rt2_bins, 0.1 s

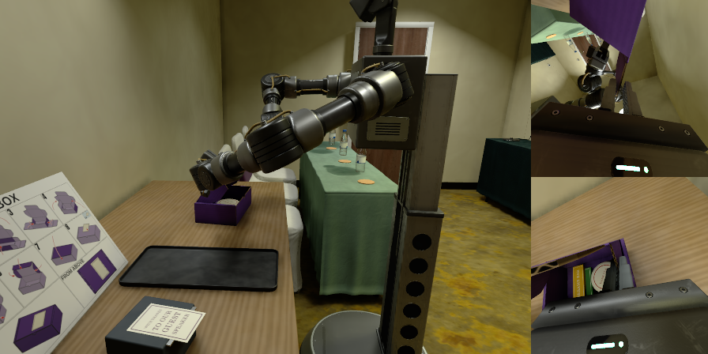R 575 -94 964, 76 -3 -65, -8 -100 -5, 2. L 562 113 1056, 0 -100 0, 82 0 57, 13. Base. Camera 246 1196 1299, 15 -95 -26, -99 -16 1

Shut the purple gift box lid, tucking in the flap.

0 128 128 128 128 128 128 254 128 128 128 128 128 128 254 128 128 128
